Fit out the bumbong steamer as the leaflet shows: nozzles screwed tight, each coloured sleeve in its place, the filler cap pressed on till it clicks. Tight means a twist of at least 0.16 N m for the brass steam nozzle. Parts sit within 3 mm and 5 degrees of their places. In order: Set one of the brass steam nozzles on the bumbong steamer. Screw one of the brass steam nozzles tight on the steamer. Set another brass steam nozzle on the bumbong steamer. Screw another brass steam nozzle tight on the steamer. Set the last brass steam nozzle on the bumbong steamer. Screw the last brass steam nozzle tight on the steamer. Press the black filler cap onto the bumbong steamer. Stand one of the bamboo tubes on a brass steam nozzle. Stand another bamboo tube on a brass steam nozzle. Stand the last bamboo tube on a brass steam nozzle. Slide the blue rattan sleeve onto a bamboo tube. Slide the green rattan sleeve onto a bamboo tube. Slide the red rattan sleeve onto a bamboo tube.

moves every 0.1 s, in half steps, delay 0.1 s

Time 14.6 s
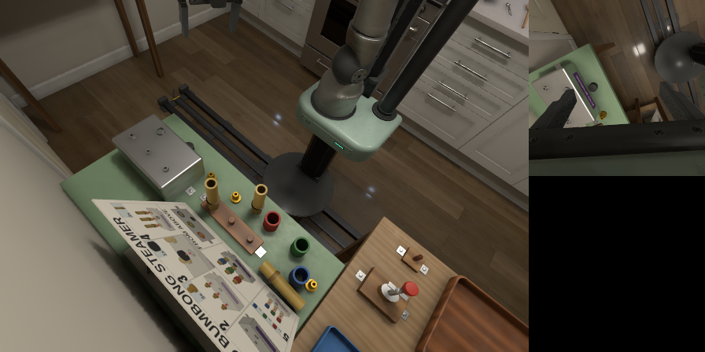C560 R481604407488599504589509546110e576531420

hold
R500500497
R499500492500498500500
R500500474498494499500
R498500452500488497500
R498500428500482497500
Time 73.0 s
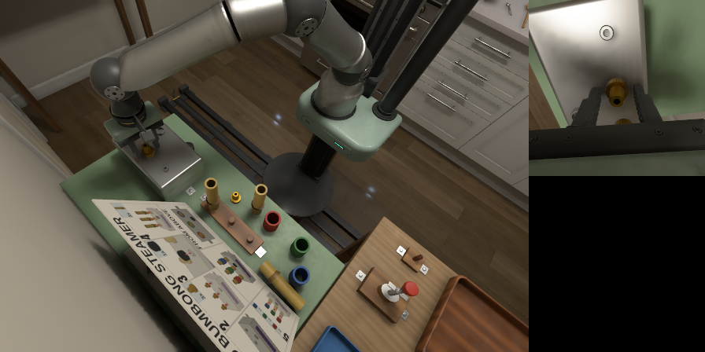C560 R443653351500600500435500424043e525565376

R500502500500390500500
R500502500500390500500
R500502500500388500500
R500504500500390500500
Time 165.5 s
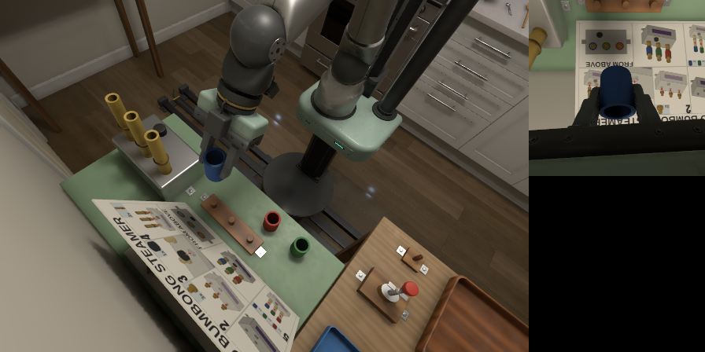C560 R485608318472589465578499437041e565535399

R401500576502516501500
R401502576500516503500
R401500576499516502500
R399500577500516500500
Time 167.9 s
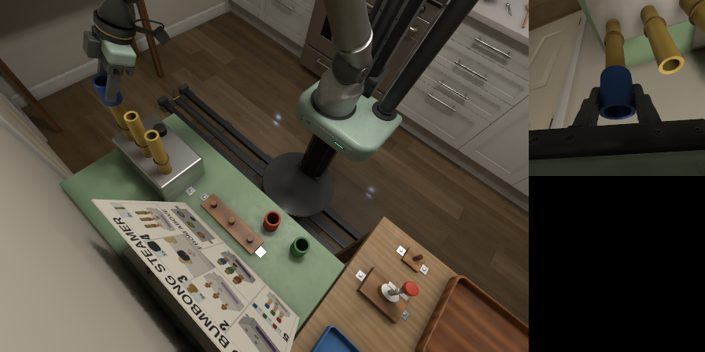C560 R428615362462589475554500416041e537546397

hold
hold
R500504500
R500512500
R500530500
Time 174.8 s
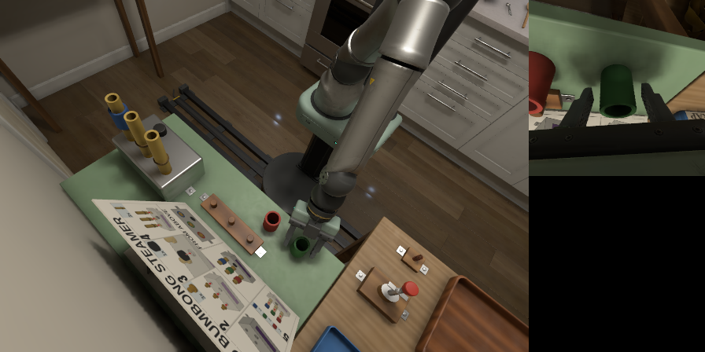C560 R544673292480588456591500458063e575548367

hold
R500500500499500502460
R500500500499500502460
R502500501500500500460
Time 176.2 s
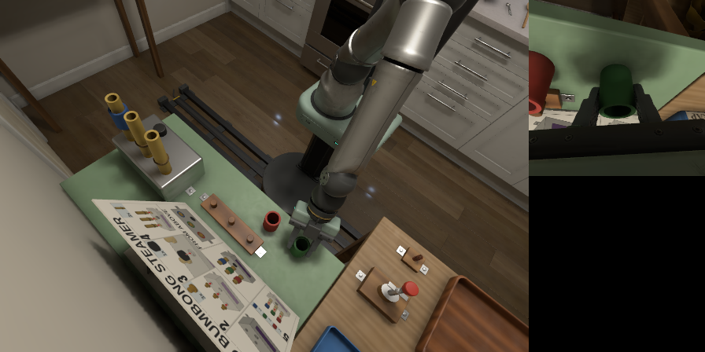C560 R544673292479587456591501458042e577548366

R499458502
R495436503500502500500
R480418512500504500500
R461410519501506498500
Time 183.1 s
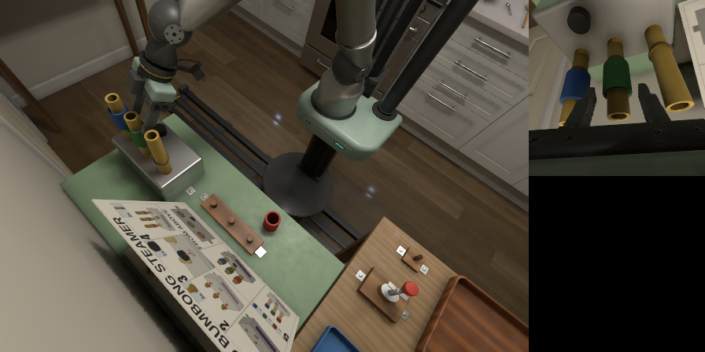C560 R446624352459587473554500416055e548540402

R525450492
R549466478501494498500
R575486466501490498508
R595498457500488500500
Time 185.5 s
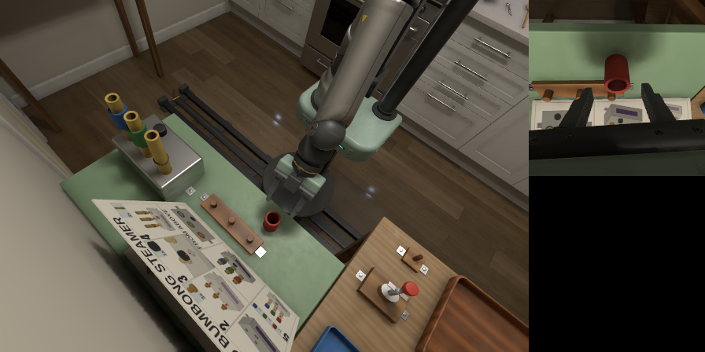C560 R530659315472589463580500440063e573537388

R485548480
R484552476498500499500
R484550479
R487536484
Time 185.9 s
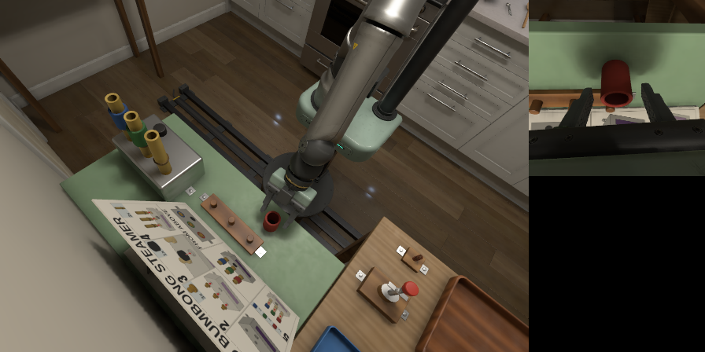C560 R527669311472589463580500440063e571542378

R492520491
R497508497
hold
hold
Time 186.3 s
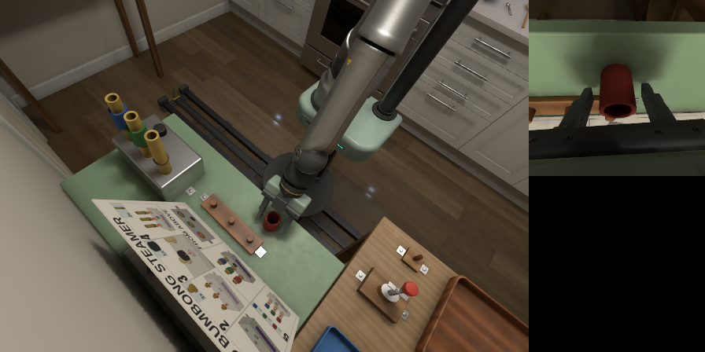C560 R526673309472589463580500440063e570545372

R500500500500500500460
R500500500500500500460
R500500500500500500460
R500500500500500500490
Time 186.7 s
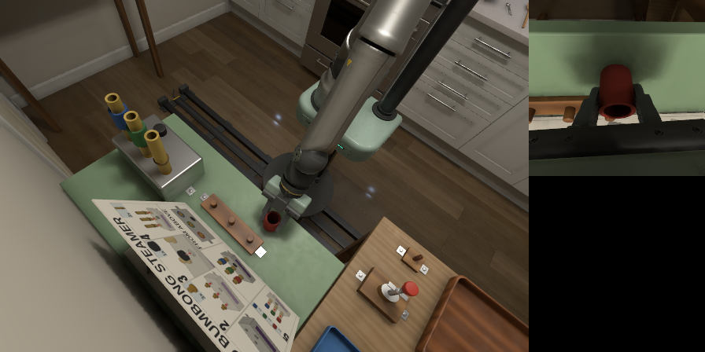C560 R526673309472589463580500440041e570545372

R500500500500500500490
R500500500500500500490
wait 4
R500494500
R500484500
R499460502
R494436501
R480418509500502500500
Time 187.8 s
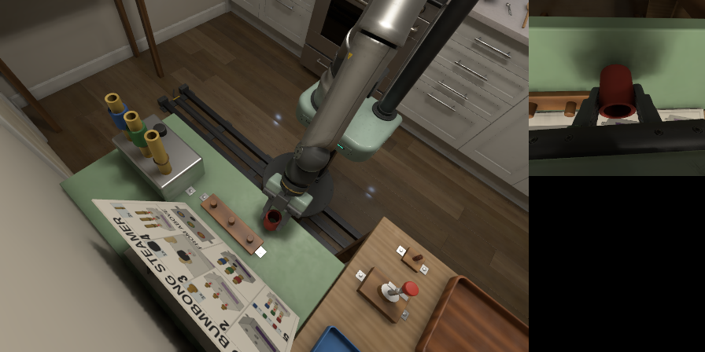C560 R525669309472588463580500440041e569543376

R459412515500506500500
R434408526500510500500
R413408532500512500500
R398408538500514500500
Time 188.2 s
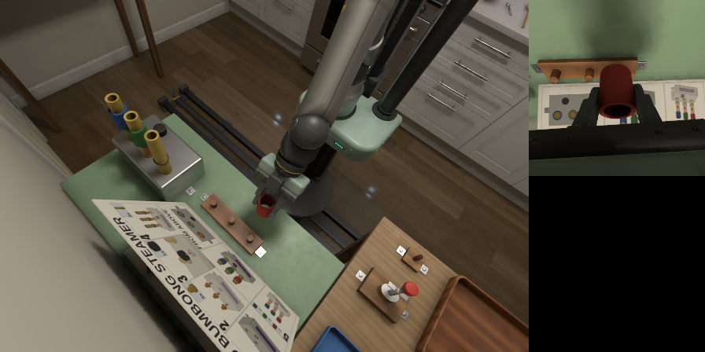C560 R517649313470588464577500436041e565536393

R393408541500514500500
R393408541500514500500
R390408541500516500500
R390410541502516501500
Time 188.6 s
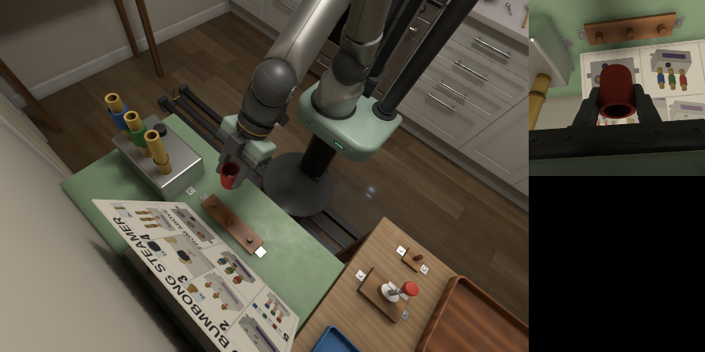C560 R494629322467588467570500429041e564534403

R392414543502516501500
R393432541499514502500
R397454539499514502500
R411476535500512500500
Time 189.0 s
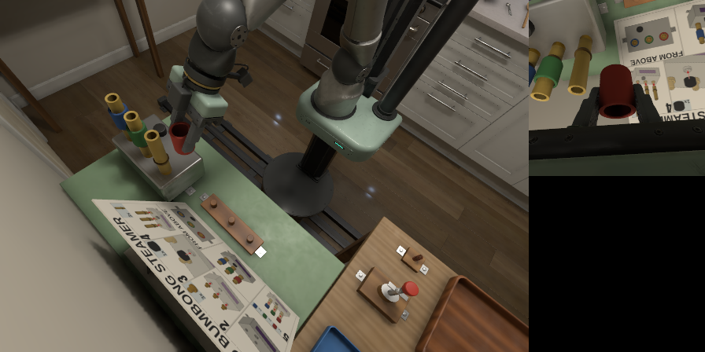C560 R467609332463588472560500420041e556536404

R433492525500510500500
R459500515
R481500507500504503500
R493500502
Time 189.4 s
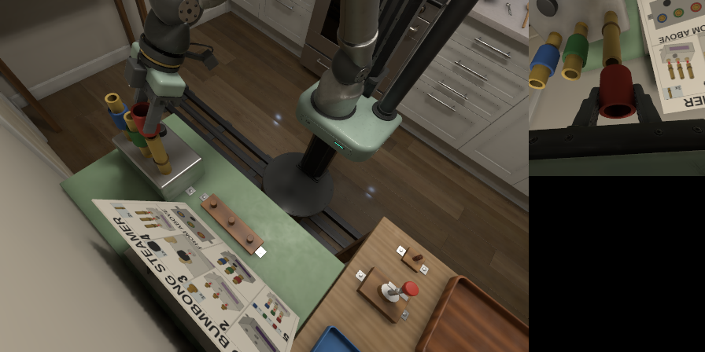C560 R454607337461588474555500417041e550538403

R498500499500500500500
hold
hold
R502502501
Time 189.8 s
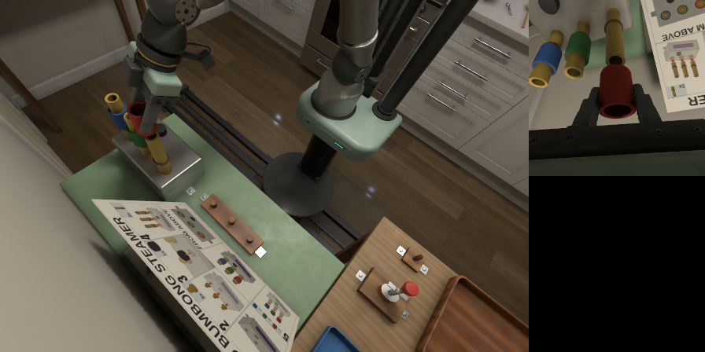C560 R454607337461588474555500416041e550539402

R502508501
R502518501
R503526500
R503530500
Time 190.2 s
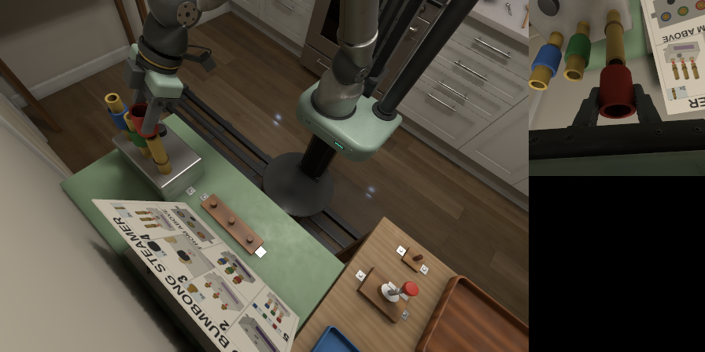C560 R454609337461588474555500416041e550539402

R500528500
R500520500
R500510500
R500504500
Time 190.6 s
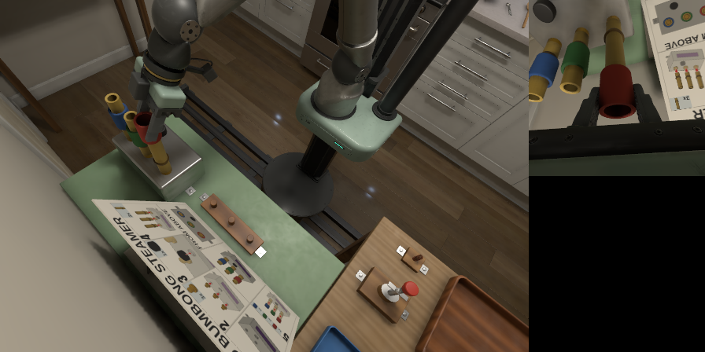C560 R454615337461588474555500416041e549539402

hold
hold
hold
R500504500
R500512500
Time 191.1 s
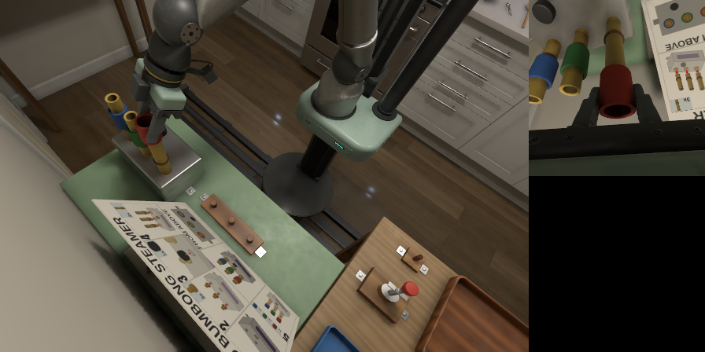C560 R454616337461588474555500416041e549539402

R500528500
R500544500
R500556500
R502560501
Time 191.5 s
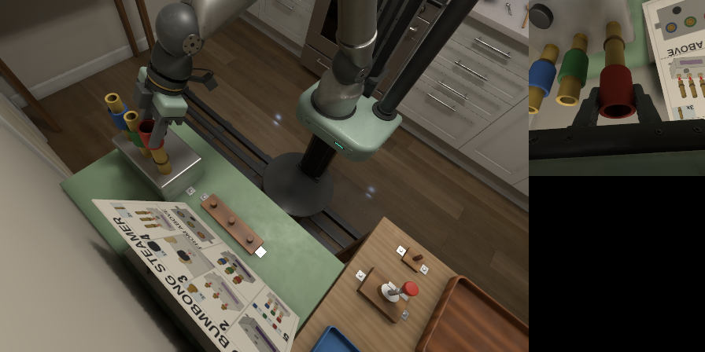C560 R454623337461588474555500416041e547540400

R502558501
R500550500
R500532500
R500518500
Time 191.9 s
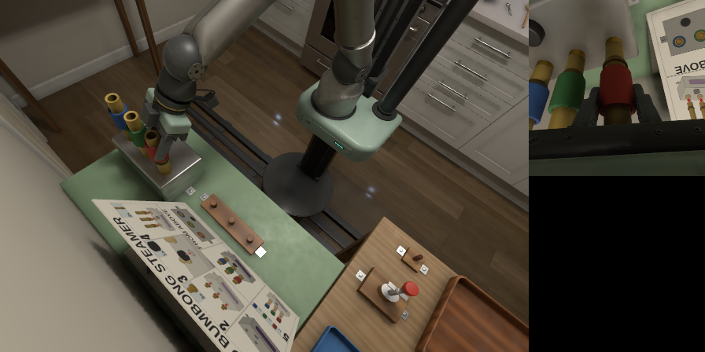C560 R454634337461588474555500416041e544542399

R500506500
hold
hold
R500500500
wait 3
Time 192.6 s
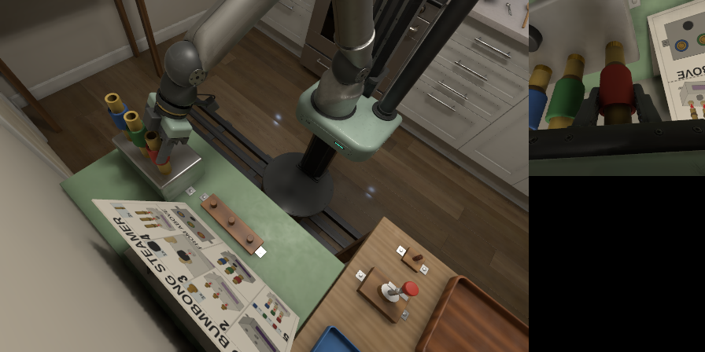C560 R454636337461588474555500416041e543542398

R500500500500500500513
hold
hold
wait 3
R503492503500500500525
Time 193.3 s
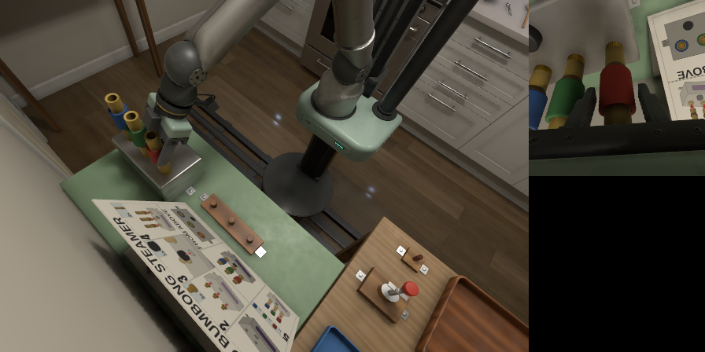C560 R454636337461588474555500416054e543542398

R508482506
R518460513
R527442517
R532432521
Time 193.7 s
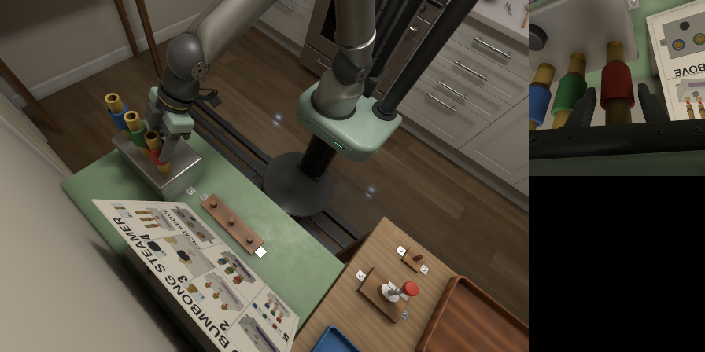C560 R456631339461588474555500416054e547540400

R530430520
R530430520
R530428520
R530430520
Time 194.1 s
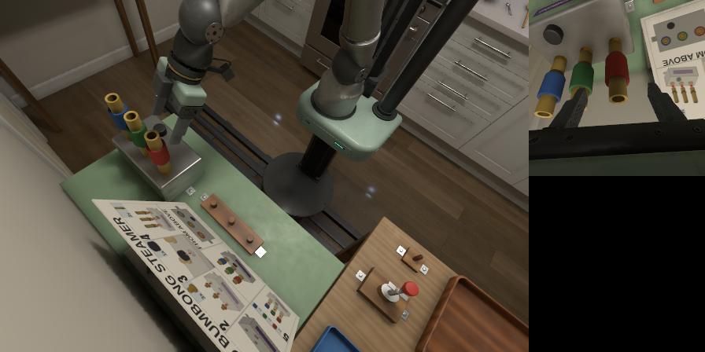C560 R464614344461588474555500416079e560534408

R529436519
R521454512
R512472507
R505490504
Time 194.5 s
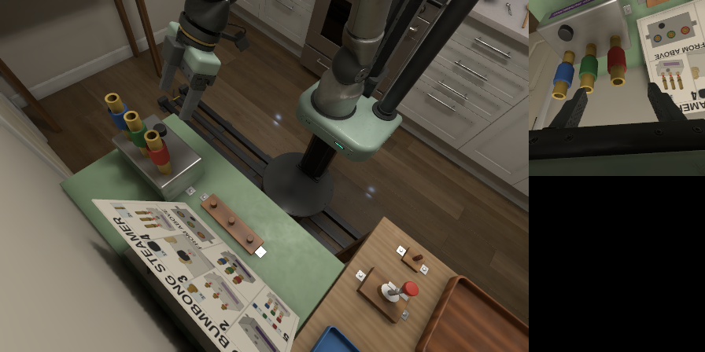C560 R469602347460588474555500416079e567533411

hold
hold
hold
hold
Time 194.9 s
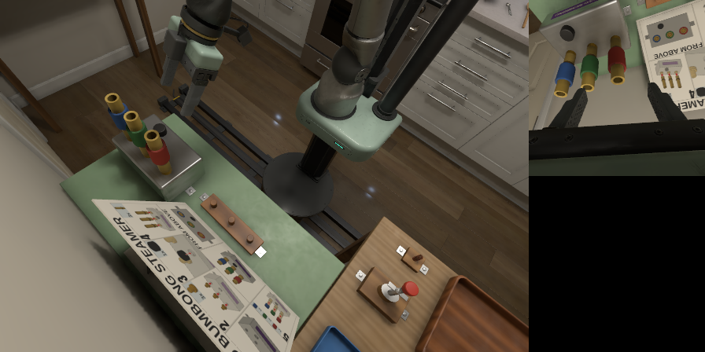C560 R470601347461588474555500416079e567532411

hold
hold
hold
hold
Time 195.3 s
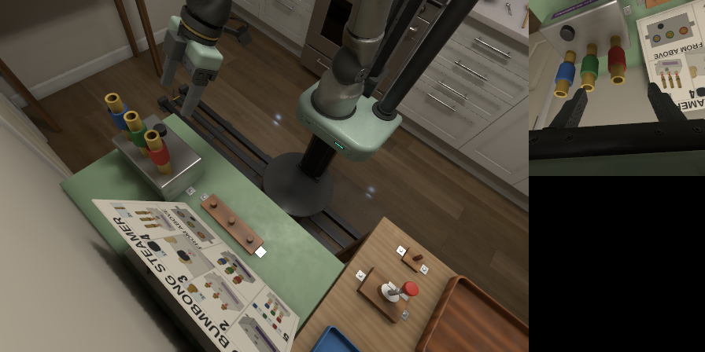C560 R470601347461588474555500416079e567532411

hold
hold
hold
hold
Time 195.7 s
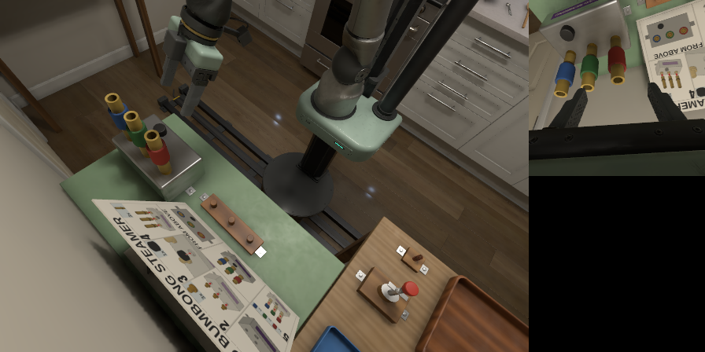C560 R470601347461588474555500416079e567532411

done
